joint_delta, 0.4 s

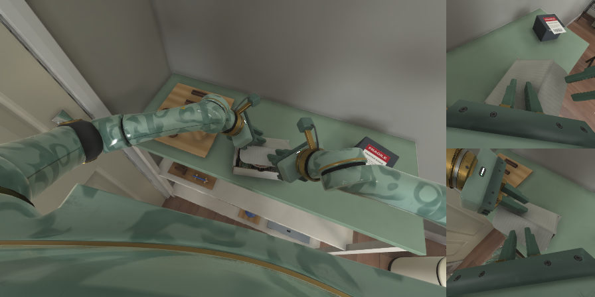R joints 50 43 -83 128 46 -72 63, 372 -58 187, 45 44 -77, 72 -69 3, 18. L joints 42 29 -68 101 62 -55 14, 445 -8 153, 32 -63 -71, -89 -46 0, 18. Torso joints 483. Base. Head 15 60. Camera 91 17 663, 48 13 -87, 26 -97 0

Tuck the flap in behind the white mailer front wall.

R487477496477485506502482 L506498497494510496493501
